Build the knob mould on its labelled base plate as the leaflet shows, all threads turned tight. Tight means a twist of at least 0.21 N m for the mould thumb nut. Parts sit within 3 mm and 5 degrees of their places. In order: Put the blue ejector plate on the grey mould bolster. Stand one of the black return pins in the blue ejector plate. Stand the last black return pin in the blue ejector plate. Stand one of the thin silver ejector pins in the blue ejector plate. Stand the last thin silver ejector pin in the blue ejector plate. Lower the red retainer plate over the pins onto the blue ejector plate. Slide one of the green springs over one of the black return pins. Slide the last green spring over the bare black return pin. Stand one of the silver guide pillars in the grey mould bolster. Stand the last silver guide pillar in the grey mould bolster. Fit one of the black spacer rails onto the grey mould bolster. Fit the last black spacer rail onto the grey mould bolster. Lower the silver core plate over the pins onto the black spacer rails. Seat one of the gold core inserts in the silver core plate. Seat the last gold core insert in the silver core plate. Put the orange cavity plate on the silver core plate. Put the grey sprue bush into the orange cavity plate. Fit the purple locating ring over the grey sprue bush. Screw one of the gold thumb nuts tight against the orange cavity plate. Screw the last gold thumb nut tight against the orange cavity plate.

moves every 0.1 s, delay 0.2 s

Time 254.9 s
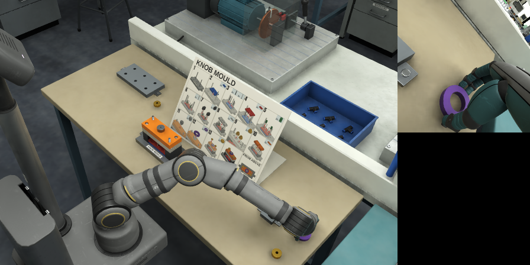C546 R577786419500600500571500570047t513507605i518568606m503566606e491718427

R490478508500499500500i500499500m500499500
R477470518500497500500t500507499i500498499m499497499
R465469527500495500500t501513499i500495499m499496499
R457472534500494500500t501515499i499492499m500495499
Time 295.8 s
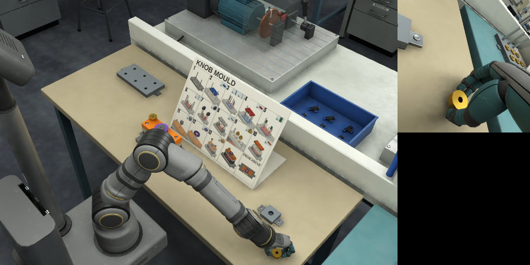C546 R554785401500600500600500507028t513518604i518559605m504558605e468693420

R500499501t500504499i499498499m500499499
R497492504500498500500t501510498i499496499m500498499
R492485510500495500500t501516496i499494497m500496498
R482478521500490500500t501509498i500496499m500497499
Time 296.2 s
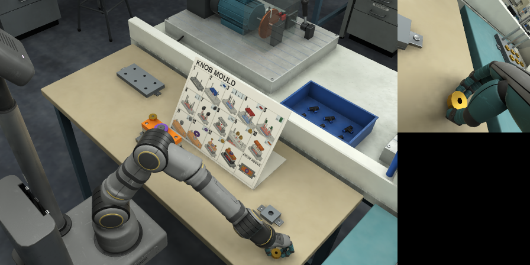C546 R554785401500600500600500507026t512518604i518556605m504556605e468693420

R472476531500485500500t501509499i500494499m500496499
R465476539500481501500t501510499i500493499m500495499
R462478542500479501500t501511498i500492498
R461480544500479501500t501513497i500492498m500494498
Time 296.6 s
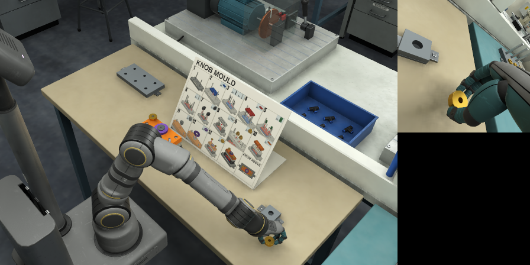C546 R545776411501600499597500524024t513520604i518556605m503556605e456688420

R461481544500478501500
R460482545501478501500
R460483544501478501500
R460483544501478501500
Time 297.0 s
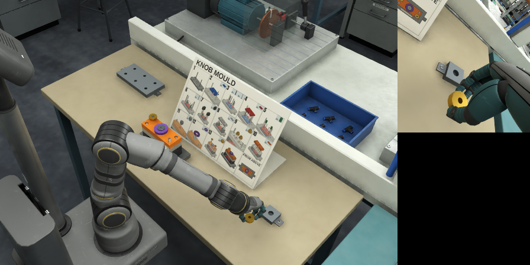C546 R531769427500600499587500549023t513520605i518556605m503556605e441684417

R461484545500478501500
R461484545500478501500
R461485545500478500500
R460485545500478500500
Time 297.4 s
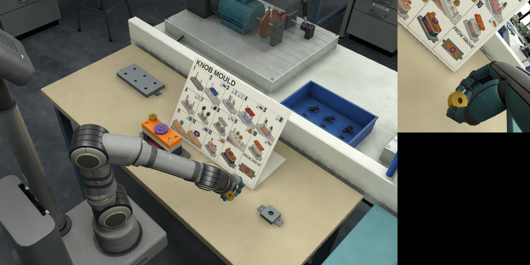C546 R518764441500600500573500568023t513520605i518556605m503556605e432684414

R460486544500478501500
R461486544500478501500
R461487545501478501500
R461487545501478501500
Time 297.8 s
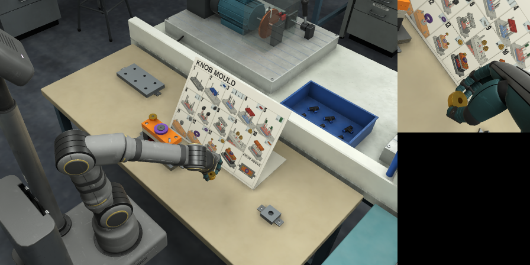C546 R502758458501600499550500587023t513520605i518556605m503556605e422685409

R460488545500478501500
R461489545500479501500
R461490545501478501500
R461492544501478501500
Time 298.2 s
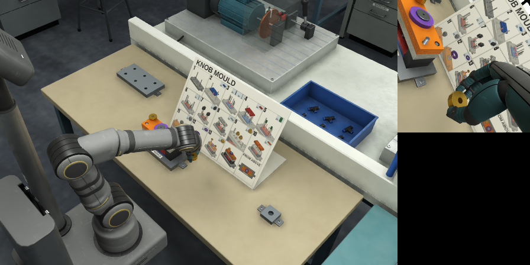C546 R487754474501600499525501597023t513520605i518556605m503556605e421686407

R463494542501479500500t500513496
R469499536500483500500
R477504527501487501500
R487507516
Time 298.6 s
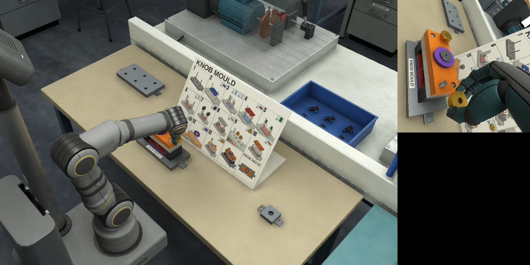C546 R474752490501600499499501600023t513520604i518556605m503556605e425685409

R495507507501497500500
R499505502500499500500
hold
hold
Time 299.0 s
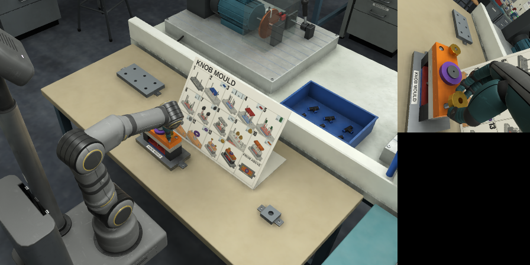C546 R470754494501600500493500600023t512520604i518556605m503556605e427684411

hold
hold
hold
R502499499
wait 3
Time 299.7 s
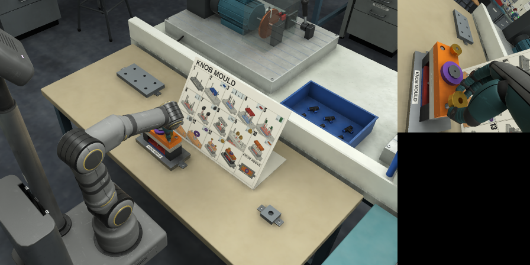C546 R470755493500600500492500600023t512520604i518556605m503556605e427684411

R501500500
R501501500
R501502501
R500503501
R500505501
R501506500
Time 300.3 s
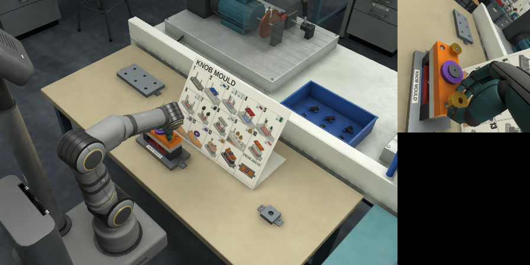C546 R470755494500600500493500600023t512520604i518556605m503556605e427684411

R501507500
R501506500
R501506500
R501505500
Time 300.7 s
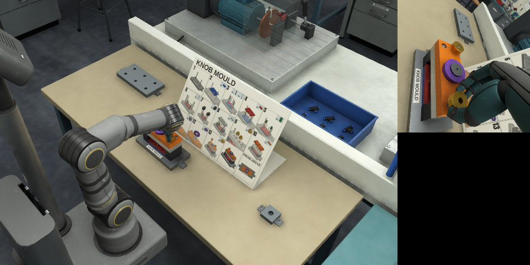C546 R470757494500600500493500600023t512520604i518556605m503556605e428684412

R501504500500503500500
R501502500500516500500
R501501500500499500500
hold
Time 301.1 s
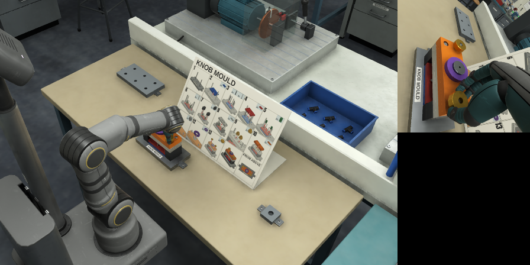C546 R470759494500600500495500600023t512520604i518556605m503556605e427684411

hold
hold
hold
hold
